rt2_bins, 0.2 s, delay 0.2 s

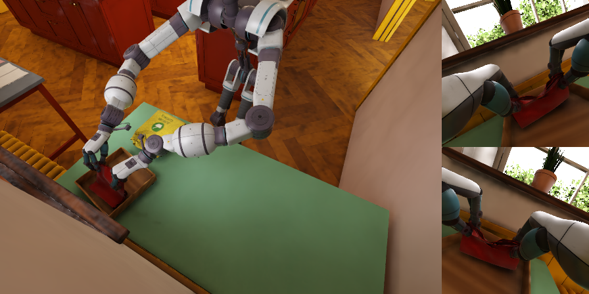R 984 -55 108, 46 27 -85, 86 12 50, 0, tips 21 46 155, 30 66 156, 6 64 156. L 974 82 106, 49 -20 -85, -87 -2 -50, 0, tips 21 -44 154, 29 -63 155, 6 -64 155. Base. Camera 1011 674 974, -46 -35 -82, -64 77 2

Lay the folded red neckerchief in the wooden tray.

0 128 128 128 128 128 128 255 128 128 128 128 128 128 128 128 128 128 128 128 128 128 128 255 128 128 128 128 128 128 128 128 128 128 128 128
